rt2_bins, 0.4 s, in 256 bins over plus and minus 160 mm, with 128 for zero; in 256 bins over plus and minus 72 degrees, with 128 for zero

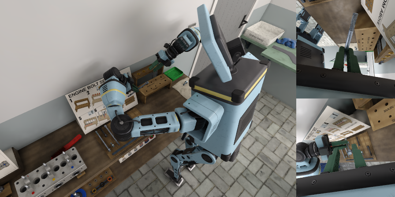R 416 133 343, 41 53 -75, -23 -73 -64, 30. L 438 247 225, -26 -61 -75, 86 -50 10, 9. Base. Camera -86 753 1002, 42 -50 -76, -71 -70 7

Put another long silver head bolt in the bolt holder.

0 128 128 128 128 128 128 186 135 101 151 120 138 143 255 128 128 128
